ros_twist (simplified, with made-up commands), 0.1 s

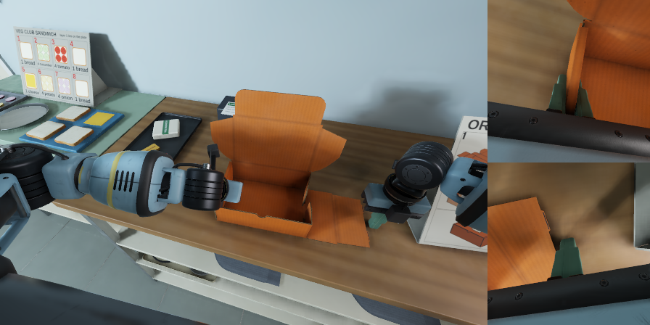R 494 -258 12, -2 -2 -100, -1 -100 2, 0. L 513 138 29, 63 1 -78, -1 -100 -3, 9. Base. Camera 174 17 491, 69 14 -71, 20 -98 0

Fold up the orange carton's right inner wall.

right_twist: {linear: {x: -0.003, y: 0.061, z: 0.000}, angular: {x: 0.00, y: 0.00, z: 0.00}}
right_gripper: {position: 0.000}
left_twist: {linear: {x: 0.000, y: 0.000, z: 0.000}, angular: {x: 0.00, y: 0.00, z: 0.00}}
left_gripper: {position: 0.000}
cmd_vel: {linear: {x: 0.000, y: 0.000}, angular: {z: 0.00}}
